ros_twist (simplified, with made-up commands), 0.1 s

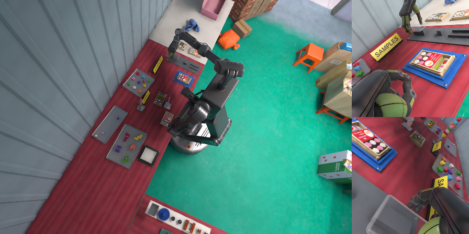R 558 -307 47, 1 1 -100, -16 99 1, 74, tips 15 2 124, 24 91 125, 6 91 125, -10 40 63, -22 39 57. L 232 -41 62, 2 -25 -97, -93 35 -10, 0, tips 32 -78 95, 28 -110 122, 6 -40 64, -10 -37 59, -22 -38 54. Base. Camera 52 843 1761, 7 -35 -93, -82 -55 14

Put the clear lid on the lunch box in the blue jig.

right_twist: {linear: {x: -0.080, y: 0.043, z: 0.046}, angular: {x: 0.00, y: 0.00, z: 0.00}}
right_gripper: {position: 0.059}
right_thumb: {thumb_x: 0.000, thumb_y: 0.000, thumb_z: 0.000}
right_index: {index_x: 0.000, index_y: 0.000, index_z: 0.000}
right_middle: {middle_x: 0.000, middle_y: 0.000, middle_z: 0.000}
right_ring: {ring_x: 0.000, ring_y: 0.000, ring_z: 0.000}
right_little: {little_x: 0.000, little_y: 0.000, little_z: 0.000}
left_twist: {linear: {x: 0.000, y: 0.000, z: 0.000}, angular: {x: 0.00, y: 0.00, z: 0.00}}
left_gripper: {position: 0.000}
left_thumb: {thumb_x: 0.000, thumb_y: 0.000, thumb_z: 0.000}
left_index: {index_x: 0.000, index_y: 0.000, index_z: 0.000}
left_middle: {middle_x: 0.000, middle_y: 0.000, middle_z: 0.000}
left_ring: {ring_x: 0.000, ring_y: 0.000, ring_z: 0.000}
left_little: {little_x: 0.000, little_y: 0.000, little_z: 0.000}
cmd_vel: {linear: {x: 0.000, y: 0.000}, angular: {z: 0.00}}
